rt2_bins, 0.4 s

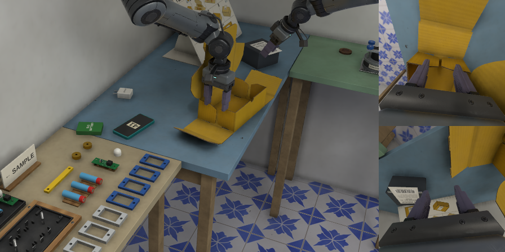R 385 -342 128, 47 17 -87, -35 94 0, 56. L 229 31 86, 0 0 -100, 94 34 0, 56. Base. Camera -846 955 913, 67 -51 -54, -58 -81 4

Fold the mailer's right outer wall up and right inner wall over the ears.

0 134 120 62 128 128 128 104 128 128 128 128 128 128 104 128 128 128
